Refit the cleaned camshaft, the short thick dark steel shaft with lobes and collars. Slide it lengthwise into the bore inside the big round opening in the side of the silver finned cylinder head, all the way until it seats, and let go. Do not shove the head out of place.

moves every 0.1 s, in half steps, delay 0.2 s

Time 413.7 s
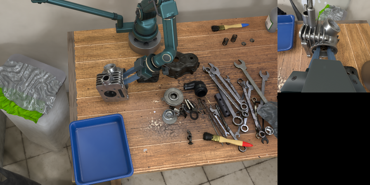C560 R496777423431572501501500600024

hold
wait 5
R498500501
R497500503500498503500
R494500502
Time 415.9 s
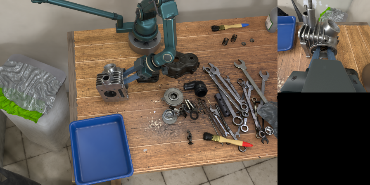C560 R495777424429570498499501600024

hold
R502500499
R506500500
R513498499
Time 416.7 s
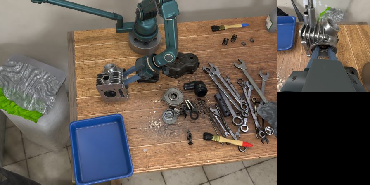C560 R497777424429570499500501600030

hold
hold
hold
R500500500500500500478
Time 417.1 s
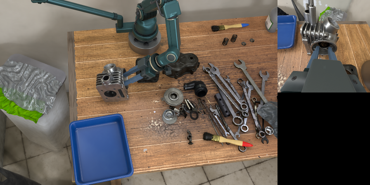C560 R499777424429570499500501600030

hold
hold
hold
R500500500500500500494
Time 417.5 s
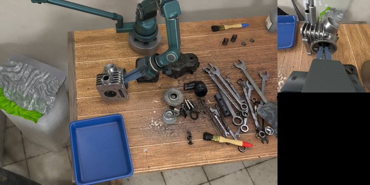C560 R499777424429570499500501600006

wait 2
R497500500
R496502501
R492502499
R490502501
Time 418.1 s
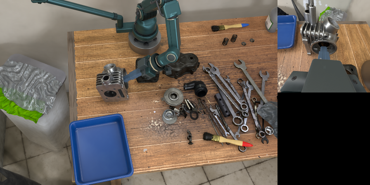C560 R499777424429570499500501600000

R489502499
R490502501
hold
hold
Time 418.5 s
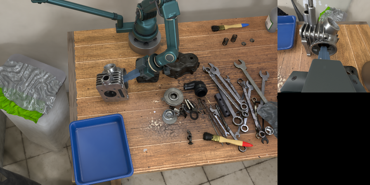C560 R497777424429570499500501600000

hold
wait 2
R504500499
R510498499500498500510
R526494499500498500506
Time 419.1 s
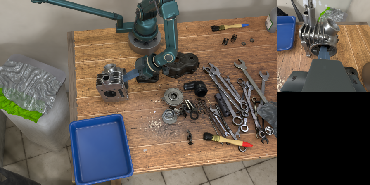C560 R496777424429570499500501600000

R540492500500498500517
R552488499
R559488501500500500540
R559486501500500500540
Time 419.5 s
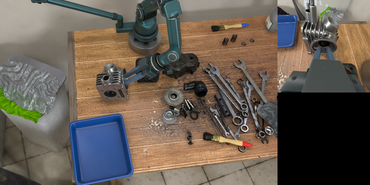C560 R500776424429570498499501600020

R555488502502500499523
R543490500
R528494499
R514496501500500500500
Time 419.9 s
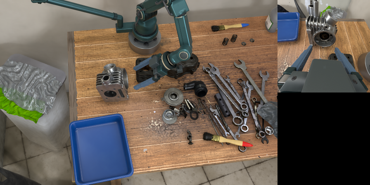C560 R510774424429570498499501600080

hold
hold
R500500500
hold
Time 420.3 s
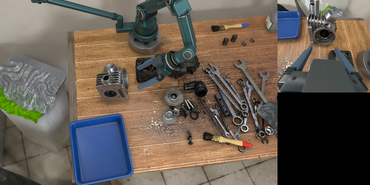C560 R513773424429570498498501600080

hold
hold
hold
hold
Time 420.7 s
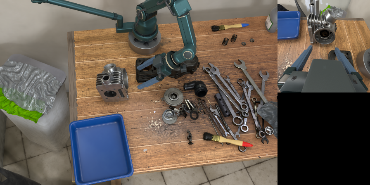C560 R513773424429570498498501600080

hold
hold
hold
hold
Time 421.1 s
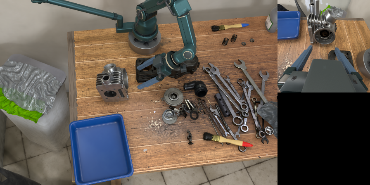C560 R513773424429570498499501600080

done
